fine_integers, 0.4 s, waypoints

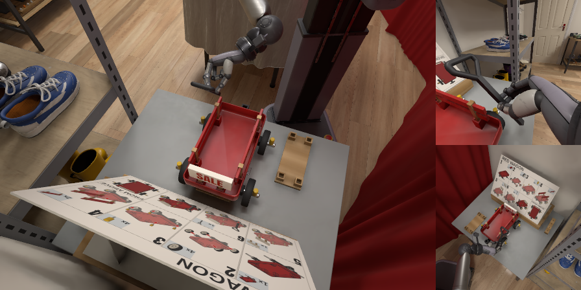R 317 -499 152, 72 -31 -61, -41 -91 -2, 5, tips 13 30 104, 20 47 105, 5 47 105, -8 36 47. Base. Camera 792 -516 653, -51 3 -86, 6 100 0
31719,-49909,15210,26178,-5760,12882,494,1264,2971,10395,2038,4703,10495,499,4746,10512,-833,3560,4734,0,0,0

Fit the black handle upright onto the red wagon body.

32278,-43363,17694,21683,-4752,18160,0,1457,4603,9756,1842,3853,10140,455,3969,10153,-832,3568,4736,-1,5,0
